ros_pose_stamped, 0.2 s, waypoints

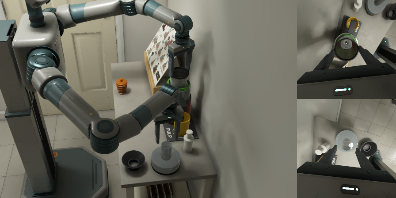R 587 -386 177, 0 0 -100, -99 -13 0, 78. L 708 -65 318, 0 0 -100, -89 -46 0, 99. Base. Camera 354 -1388 1242, 11 77 -63, 99 -14 0
right_pose: {position: {x: 0.5871, y: -0.3856, z: 0.1767}, orientation: {x: 0.753, y: -0.659, z: -0.001, w: 0.000}}
right_gripper: {position: 0.0778}
left_pose: {position: {x: 0.7083, y: -0.0650, z: 0.3178}, orientation: {x: 0.854, y: -0.519, z: -0.001, w: 0.001}}
left_gripper: {position: 0.0989}
base: {forward: 0.0000, left: 0.0000, turn_left: 0.000}

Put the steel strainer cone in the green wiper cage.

right_pose: {position: {x: 0.5870, y: -0.3862, z: 0.1763}, orientation: {x: 0.752, y: -0.659, z: -0.001, w: 0.000}}
left_pose: {position: {x: 0.7078, y: -0.0649, z: 0.3146}, orientation: {x: 0.854, y: -0.519, z: -0.001, w: 0.001}}
left_gripper: {position: 0.0889}
